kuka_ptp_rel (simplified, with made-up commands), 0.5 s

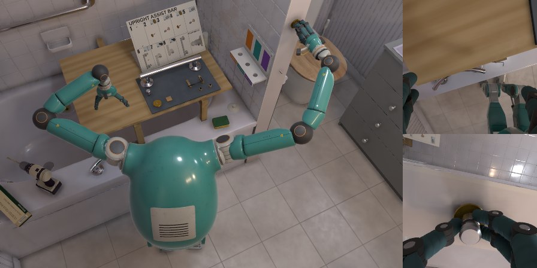R joints 90 127 -43 68 -10 51 113, 519 -569 1322, 93 37 0, -9 23 97, 13, tips 0 -17 145, 12 11 145, -12 14 146. L joints 127 99 -70 123 -64 100 -34, 398 292 973, 0 0 -100, 1 -100 0, 126, tips 0 75 145, 12 -74 147, -12 -74 147. Torso joints 340. Base. Camera -623 -63 2329, 52 -5 -85, -6 -100 2

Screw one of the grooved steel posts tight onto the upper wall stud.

R: PTP_REL {A1 -5.23, A2 2.15, A3 0.73, A4 0.45, A5 6.39, A6 -0.76, A7 28.24}
R: GRIP(0.0)
R: SET_index({index_x 0.0, index_y 0.6, index_z 1.1})
L: PTP_REL {A1 -0.11, A2 0.00, A3 -0.07, A4 0.05, A5 -0.07, A6 -0.12, A7 -0.02}
